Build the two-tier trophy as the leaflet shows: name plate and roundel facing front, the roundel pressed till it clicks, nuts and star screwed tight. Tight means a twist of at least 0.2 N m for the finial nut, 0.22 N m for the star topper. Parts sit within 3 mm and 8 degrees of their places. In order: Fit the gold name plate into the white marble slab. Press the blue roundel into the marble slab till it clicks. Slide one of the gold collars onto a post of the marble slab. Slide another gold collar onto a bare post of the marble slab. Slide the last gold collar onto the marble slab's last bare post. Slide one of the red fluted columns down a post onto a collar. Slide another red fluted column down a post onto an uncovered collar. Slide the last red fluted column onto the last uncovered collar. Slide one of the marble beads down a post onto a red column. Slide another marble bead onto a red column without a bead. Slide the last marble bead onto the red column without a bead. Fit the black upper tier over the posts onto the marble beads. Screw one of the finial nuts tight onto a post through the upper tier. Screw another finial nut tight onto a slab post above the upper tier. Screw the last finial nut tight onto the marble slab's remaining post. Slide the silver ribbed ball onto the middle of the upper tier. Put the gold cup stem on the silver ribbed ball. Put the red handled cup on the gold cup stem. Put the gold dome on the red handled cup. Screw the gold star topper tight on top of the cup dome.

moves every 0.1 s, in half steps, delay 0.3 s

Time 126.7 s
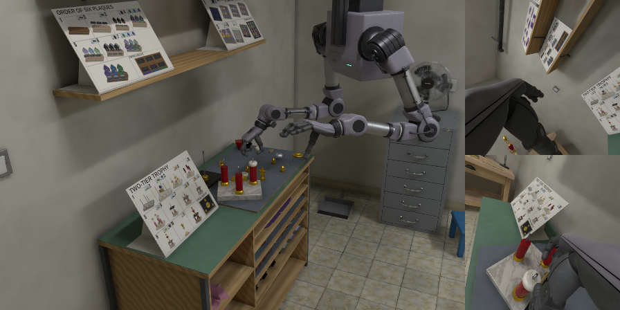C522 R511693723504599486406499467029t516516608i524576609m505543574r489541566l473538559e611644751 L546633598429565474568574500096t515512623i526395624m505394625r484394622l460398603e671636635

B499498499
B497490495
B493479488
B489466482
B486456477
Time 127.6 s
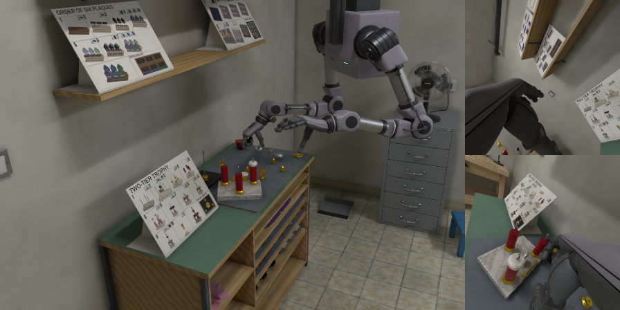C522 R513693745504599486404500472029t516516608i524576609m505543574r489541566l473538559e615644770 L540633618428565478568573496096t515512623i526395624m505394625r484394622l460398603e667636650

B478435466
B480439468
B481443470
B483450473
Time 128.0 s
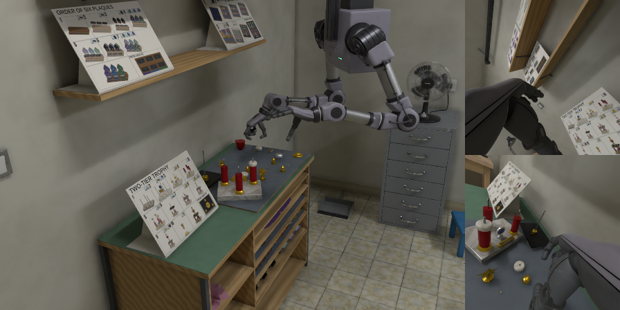C522 R520693784502599485402500481029t516516608i524576609m505543574r489541566l473538559e624644799 L534633655426566485567573490096t515512623i526395624m505394625r484394622l460398603e664636675

B486460479
B490470484
B494481490
hold
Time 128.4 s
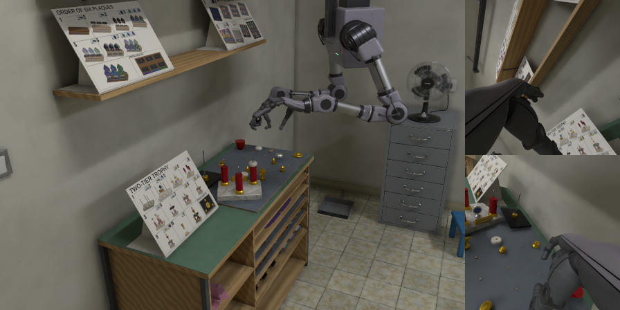C522 R528693816501599485401500489029t516516608i524576609m505543574r489541566l473538559e633644821 L532633686425566491566573484096t515512623i526395624m505394625r484394622l460398603e662636694

hold
hold
hold
hold
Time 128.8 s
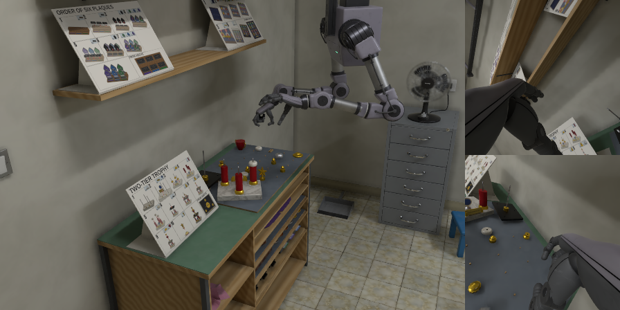C522 R531692826501599485400499492029t516516608i524576609m505543574r489541566l473538559e635644826 L532633696425565493566573483096t515512623i526395624m505394625r484394622l460398603e662636699

hold
R500502502i500501500
R497516514500506500500t499499501i500502501
R494534527500512500500
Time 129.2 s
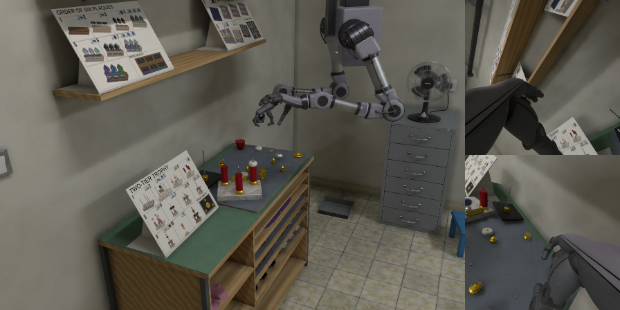C522 R531693825501599485400500492029t516516608i524576609m505543574r489541566l473538559e635644826 L532633695425565493566573483096t515512623i526395624m505394625r484394622l460398603e662636698

R490558543500520500500t500499501
R487576557500526500500
R483588566500532500500
R482590570502534500500
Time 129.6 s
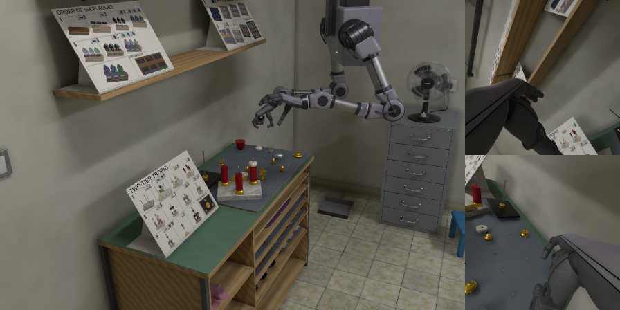C522 R530699830500599485400500499031t515515609i524578610m505543574r489541566l473538559e634645829 L532633695425565493566573483096t515512623i526395624m505394625r484394622l460398603e662636698

R482588568502532500500
R486582560502528500500
R491566541502520500500
R496544519502510500500
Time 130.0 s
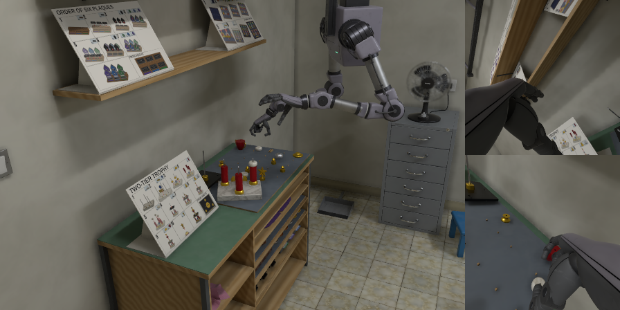C522 R526715842498599485402500519031t516515609i524578610m505543574r489541566l473538559e630645834 L532633695425565493566573483096t515512623i526395624m505394625r484394622l460398603e662636698

R499524506
hold
R500502500
hold
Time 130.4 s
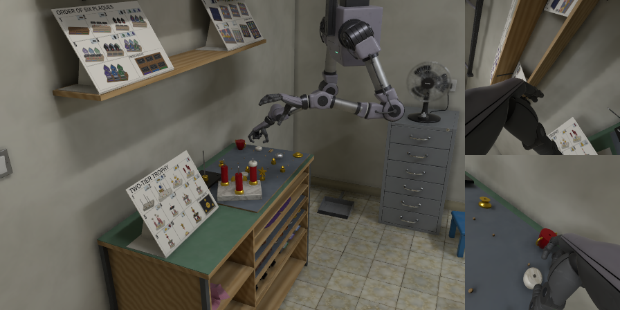C522 R525727849496599486405501530031t516515609i524578610m505543574r489541566l473538559e622645836 L532633695425565493566573483096t515512623i526395624m505394625r484394622l460398603e662636698

R500502500
R500512500
R500526498
R500538498
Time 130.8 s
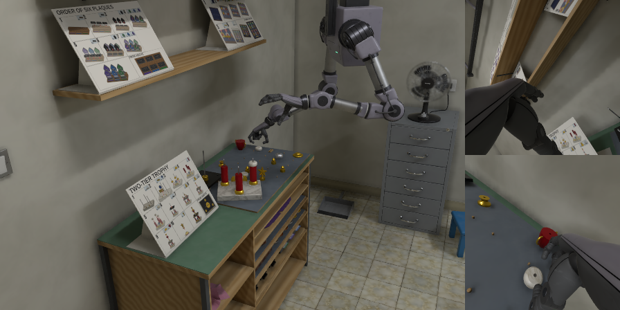C522 R524728849496599486405500530031t516515609i524578610m505543574r489541566l473538559e622645836 L532633695425565493566573483096t515512623i526395624m505394625r484394622l460398603e662636698

R500540498
R500532500
R500522500
hold
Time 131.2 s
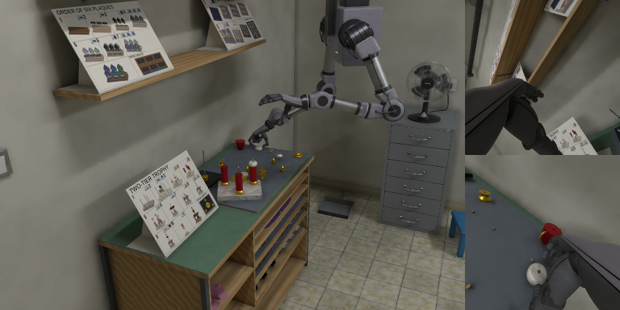C522 R524734849496599486405500530031t516515609i524578610m505543574r489541566l473538559e618645834 L532633695425565493566573483096t515512623i526395624m505394625r484394622l460398603e662636698

hold
hold
Rt500503499i500497499
Rt500505499i500495499
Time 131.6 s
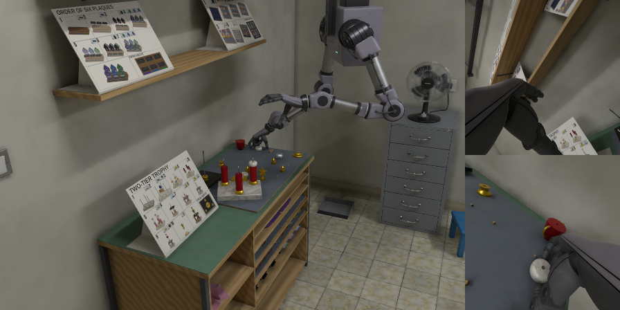C522 R524737849496599486405500530031t516515609i524578610m505543574r489541566l473538559e615645834 L532633695425565493566574483096t515512623i526395624m505394625r484394622l460398603e662636698

hold
Rt500504500i500495500
Rt500505500i500495500
Rt500501500i500499500
Rt500504499i500496498m500500499r500500499l500500499
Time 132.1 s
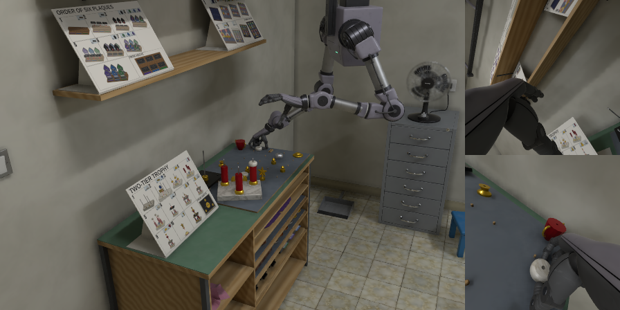C522 R524737849496599486405500530023t516520609i523572610m505543574r489541566l473538559e615645834 L532633695425565493566574483096t515512623i526395624m505394625r484394622l460398603e662636698

Rt501508497i500492496m500500497r500500497l500500497
R500492500t501510497i499490496
R500476500t501510498i499490497m500500497r500500497
R498454498m500500497r500500497l500500498
R497432495500498500500m500500497l500500498
R496416489500494500500t502510497m500500497r500500497l500500498
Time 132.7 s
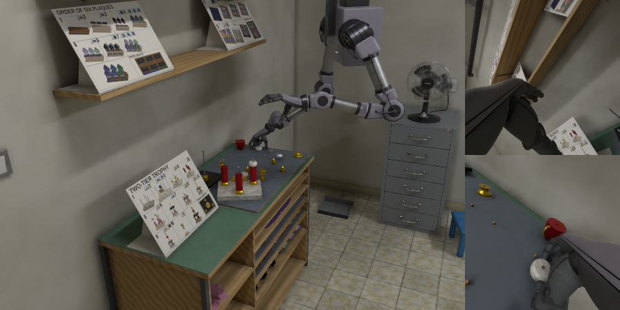C522 R525737849496599486405500530021t515521608i523571609m505543571r489541563l473538557e616645834 L532633695425565493566573483096t515512623i526395624m505394625r484394622l460398603e662636698

R495406485500492500500m500500497l500501498
R494404480500492500500m500500497r500501497l500501498
R494400480500492500500
R494404480498492500500m500500497r500501498l500501498
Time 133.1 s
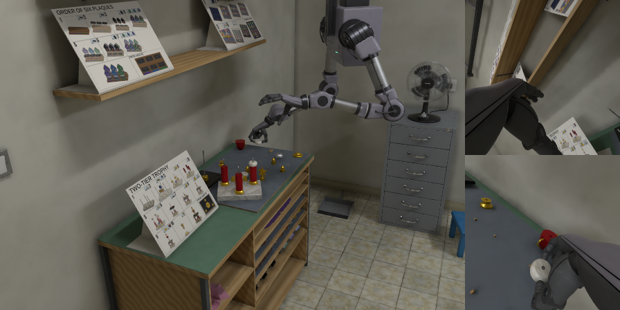C522 R524724848496599486404500529021t515521609i523571609m505544568r489541560l473538555e623645835 L532633695425565493566574483096t515512623i526395624m505394625r484394622l460398603e662636698

R494412482498492500500
R495430487m500501498r500501499
R496450489500496498500
R499470494
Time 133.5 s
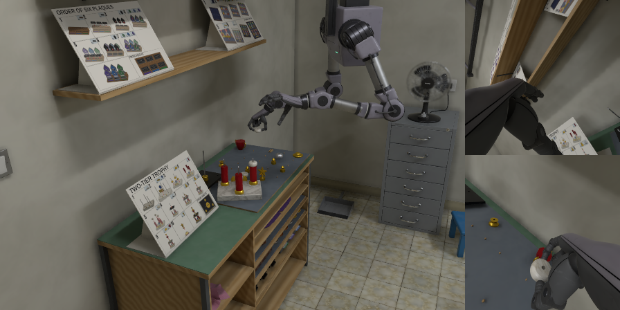C522 R523704843496599486403500524021t515522608i523571609m505544565r488542557l473539553e629645836 L532633695425565493566573483096t515512623i526395624m505394625r484394622l460398603e662636698

R498488498498498500500
hold
R500500500
hold
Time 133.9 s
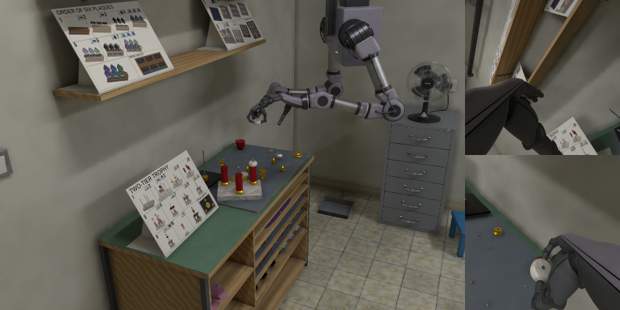C522 R523692841497599486402500520021t515522608i523571609m505544563r488543556l472539551e629645836 L532633695425565493566574483096t515512623i526395624m505394625r484394622l460398603e662636698

B502503504
B506511514
B511522528
B517533543
